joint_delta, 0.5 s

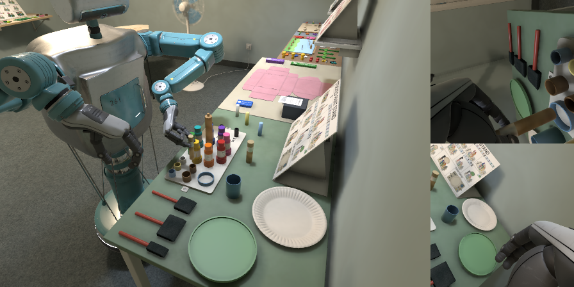R joints 135 77 -101 114 96 -71 16, 485 -333 1075, 0 0 -100, 92 38 0, 41, tips 15 19 124, 21 75 126, 4 75 125. L joints 103 17 -116 130 6 -71 36, 463 -34 911, 84 7 -54, -8 100 0, 5, tips 16 -32 124, 15 -61 126, 7 -44 65. Torso joints 236. Base. Camera 854 -592 1419, -37 71 -61, 89 45 -1

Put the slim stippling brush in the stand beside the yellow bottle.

R501500501500501499500501t500500500m500500500 L464498460482415506505495t501493498i501508498m500499500 B500500500
